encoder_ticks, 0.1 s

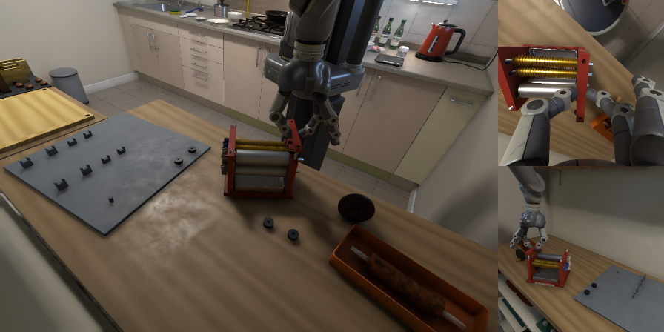R joints -54 14 -8 120 -8 54 -119, 354 330 172, -3 3 -100, -84 55 4, 10, tips 0 -17 175, 30 98 176, 0 17 177, -30 96 176. Torso joints 791. Base. Camera 745 682 480, -45 -62 -65, -84 54 7
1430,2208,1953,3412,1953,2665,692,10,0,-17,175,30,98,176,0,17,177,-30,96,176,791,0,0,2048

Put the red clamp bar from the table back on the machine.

1434,2208,1954,3414,1959,2663,687,0,0,11,161,30,98,176,0,-24,154,-30,95,176,791,0,0,2048
